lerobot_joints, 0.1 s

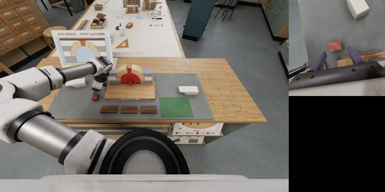R joints -75 108 110 110 104 81 -126, 667 299 94, 1 48 -88, 100 -1 0, 68. Torso joints 633. Base. Head 0 55. Camera 242 0 634, 57 0 -82, 0 -100 0
{"j1.pos": -75.1, "j2.pos": 107.7, "j3.pos": 109.9, "j4.pos": 110.2, "j5.pos": 103.9, "j6.pos": 81.3, "j7.pos": -126.1, "grip.pos": 62, "t1.pos": 633.1, "forward.pos": 0.0, "left.pos": 0.0, "turn_left.pos": 0.0, "pan.pos": 0.0, "tilt.pos": 54.9}

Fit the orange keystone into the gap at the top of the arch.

{"j1.pos": -75.5, "j2.pos": 106.9, "j3.pos": 112.0, "j4.pos": 110.7, "j5.pos": 106.6, "j6.pos": 80.6, "j7.pos": -127.2, "grip.pos": 62, "t1.pos": 633.1, "forward.pos": 0.0, "left.pos": 0.1, "turn_left.pos": 0.0, "pan.pos": 0.0, "tilt.pos": 54.9}
